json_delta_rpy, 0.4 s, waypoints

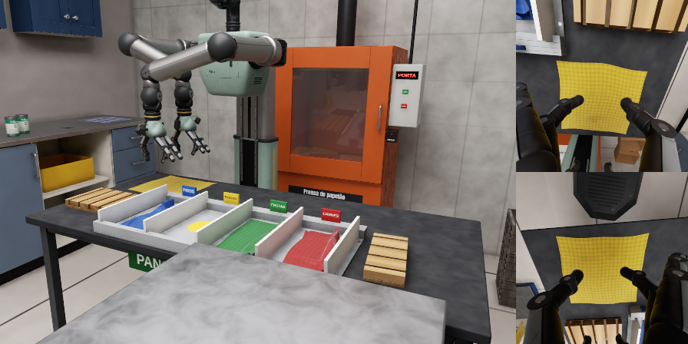R 363 3 127, 0 0 -100, -20 98 0, 55, tips 0 -38 145, 23 97 134, 0 35 147, -23 103 129. L 541 29 127, 0 0 -100, 20 -98 0, 55, tips 0 37 145, 23 -102 129, 0 -35 146, -23 -102 130. Base. Camera 1485 1253 460, -77 -59 -25, -61 79 1

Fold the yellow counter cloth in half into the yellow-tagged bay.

{"right": {"position": {"x": -0.1, "y": 0.1, "z": -37.3}, "rotation": {"roll": -0.1, "pitch": 0.2, "yaw": -1.0}, "thumb": {"thumb_x": 0.0, "thumb_y": 0.7, "thumb_z": 0.0}, "index": {"index_x": 0.0, "index_y": 4.3, "index_z": -3.9}, "middle": {"middle_x": 0.0, "middle_y": 0.3, "middle_z": -0.2}, "ring": {"ring_x": 0.0, "ring_y": -0.3, "ring_z": -0.3}}, "left": {"position": {"x": 1.1, "y": -0.1, "z": -37.2}, "rotation": {"roll": 0.0, "pitch": 0.2, "yaw": -1.0}, "thumb": {"thumb_x": 0.0, "thumb_y": -0.6, "thumb_z": 0.0}, "index": {"index_x": 0.0, "index_y": 0.9, "index_z": 0.5}, "middle": {"middle_x": 0.0, "middle_y": -0.4, "middle_z": -0.2}, "ring": {"ring_x": 0.0, "ring_y": -0.5, "ring_z": -0.9}}}
